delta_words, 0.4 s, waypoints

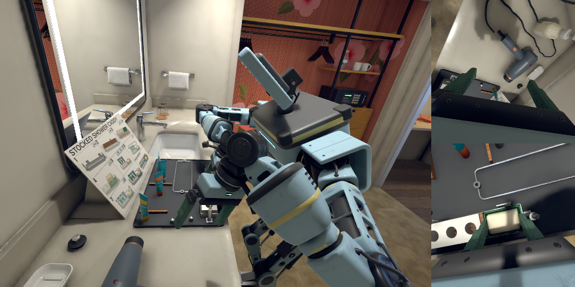R 8 512 758, -41 91 -4, -9 0 100, 67. L -4 359 350, -41 91 -6, -78 -38 -49, 110. Base. Camera 567, 3 41 91, 100 -8 0

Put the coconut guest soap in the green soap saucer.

R right 0 ccw 1 tipright 1 open 15 L right 0 tipaway 1 B500500500
